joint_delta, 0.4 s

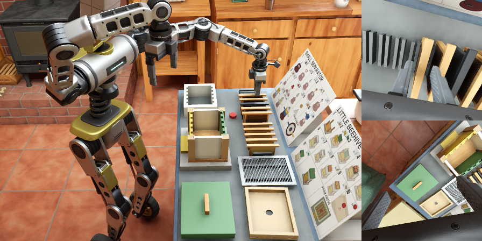R joints 150 18 -120 80 -35 98 -130, 393 -90 1307, 0 0 -100, 0 100 0, 110. L joints 91 54 -111 51 -76 75 25, 514 500 933, 0 0 -100, 50 -86 0, 30. Torso joints 462. Base. Camera 963 -895 1877, -42 67 -61, 86 51 -4

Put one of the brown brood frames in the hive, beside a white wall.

L477493502490504480496500 B500500500
